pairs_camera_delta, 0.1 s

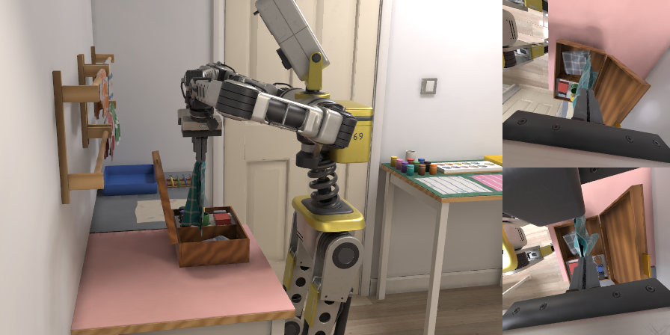R -166 -59 1696, 2 100 8, -98 4 -21, 2. L -147 -31 1613, -5 90 42, -98 4 -22, 2. Base. Camera 716, 2 -97 -25

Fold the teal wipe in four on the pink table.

R: position x=+2 y=+3 z=-33 rotation rx=-0.3 ry=-1.2 rz=+0.1 grip=+3 | L: position x=+3 y=+4 z=-33 rotation rx=-0.2 ry=-0.7 rz=+0.4 grip=-2 | base forward=+0 left=+0 turn_left=+0.0
